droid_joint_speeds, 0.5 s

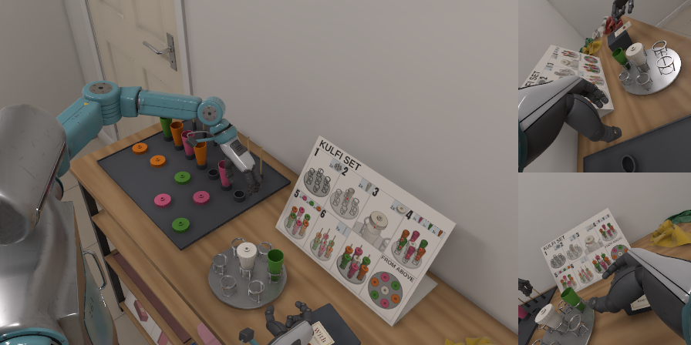R joints 60 55 -80 109 -3 -11 147, 517 -87 143, 10 93 -34, 99 -11 0, 29, tips 15 16 124, 15 77 125, 6 43 74. L joints 88 63 -87 87 110 -55 -40, 533 315 142, 1 0 -100, -57 82 -1, 54, tips 15 -12 124, 21 -81 125, 4 -82 125. Torso joints 338. Base. Camera 275 -646 1083, 23 71 -67, 95 -30 1

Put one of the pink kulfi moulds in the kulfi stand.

[0.01, 0.01, -0.01, 0.01, 0.01, -0.01, 0.00, 0.70, 0.000, 0.000, 0.000, 0.000, 0.000, 0.000, 0.000, 0.000, 0.000, -0.06, 0.13, 0.03, -0.57, 0.38, -0.30, -0.75, 0.43, 0.000, 0.000, 0.000, 0.000, 0.000, 0.000, 0.000, 0.000, 0.000, -0.003, 0.000, 0.000, 0.000]
